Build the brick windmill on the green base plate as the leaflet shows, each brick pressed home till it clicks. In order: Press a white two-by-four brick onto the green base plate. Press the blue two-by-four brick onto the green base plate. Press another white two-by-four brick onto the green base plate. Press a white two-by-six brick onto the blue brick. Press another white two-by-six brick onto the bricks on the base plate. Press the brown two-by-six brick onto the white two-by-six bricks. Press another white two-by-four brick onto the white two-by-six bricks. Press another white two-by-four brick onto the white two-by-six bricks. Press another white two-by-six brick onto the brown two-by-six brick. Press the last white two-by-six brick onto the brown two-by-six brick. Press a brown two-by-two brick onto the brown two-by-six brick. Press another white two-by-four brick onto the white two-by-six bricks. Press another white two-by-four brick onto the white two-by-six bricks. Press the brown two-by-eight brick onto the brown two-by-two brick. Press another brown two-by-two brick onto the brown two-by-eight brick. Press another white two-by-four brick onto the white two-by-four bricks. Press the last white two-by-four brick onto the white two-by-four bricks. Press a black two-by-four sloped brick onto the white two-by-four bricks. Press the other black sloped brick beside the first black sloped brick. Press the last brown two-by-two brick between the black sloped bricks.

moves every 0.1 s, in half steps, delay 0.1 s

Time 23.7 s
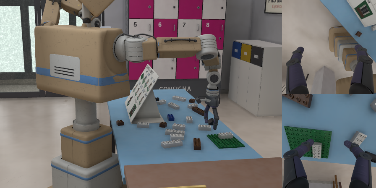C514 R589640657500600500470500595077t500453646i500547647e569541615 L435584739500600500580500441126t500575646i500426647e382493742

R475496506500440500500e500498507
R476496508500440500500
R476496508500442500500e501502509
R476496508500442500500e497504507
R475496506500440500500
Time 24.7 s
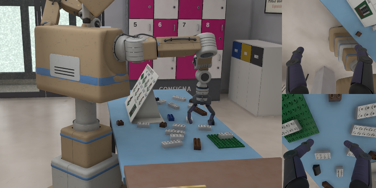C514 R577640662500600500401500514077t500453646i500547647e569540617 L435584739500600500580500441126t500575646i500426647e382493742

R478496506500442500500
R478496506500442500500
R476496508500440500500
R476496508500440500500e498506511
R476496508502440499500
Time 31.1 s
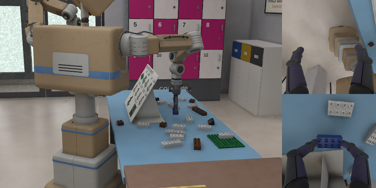C514 R554641722500600500493500400056t500464645i500537646e566543679 L405584760500600500593500464126t500575646i500426647e353493748

R586490479500558500500
R585494478500560500500
R582496480499558498500
R586494479499560498500
R582494480499558498500
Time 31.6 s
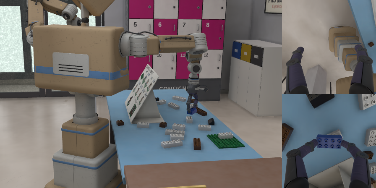C514 R580640716499600500437499422056t500464645i500537646e569544670 L405584760500600500593500464126t500575646i500426647e353493748

R577494481499556498500
R571494483502552499500
R559494486502542499500
R539494489500528497500
R521494495500516497500
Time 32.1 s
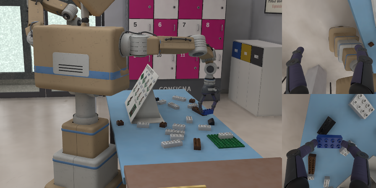C514 R598639712499600500411500455056t500464645i500537646e569546672 L405584760500600500593500464126t500575646i500426647e353493748

R505496496
R499496498499500498500
hold
hold
hold
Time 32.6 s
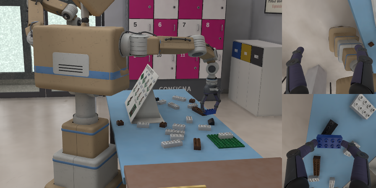C514 R599639712500600500410500457056t500464645i500537646e568546673 L405584760500600500593500464126t500575646i500426647e353493748

B498498495
B490493482
B481486465
B473480450
B468477441
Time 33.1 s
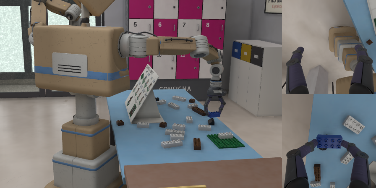C514 R605639687500600500406500466056t500464645i500537646e571546650 L416584753500600500589500455126t500575646i500426647e363493746

B467477441
B471479447
B478484460
B487490476
hold
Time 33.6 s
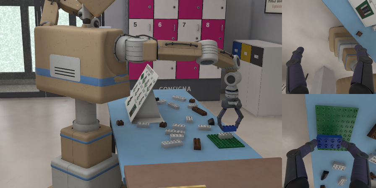C514 R609639642500600500402500482056t500464645i500537646e570546614 L434583738500600500581500441126t500575646i500426647e380493741

hold
hold
hold
hold
R496512498
